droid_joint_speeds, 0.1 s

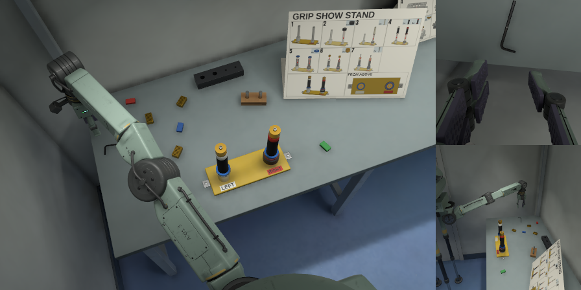R joints -12 108 -120 17 -51 98 -69, 886 251 958, -2 9 -100, -99 -10 1, 46. Torso joints 615. Base. Camera 185 26 1893, 47 -10 -88, -32 -94 -6

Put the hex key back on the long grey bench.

[-0.06, -0.03, -0.02, -0.12, -0.01, 0.04, -0.04, 0.62, 0.000, 0.001, 0.003, 0.00]
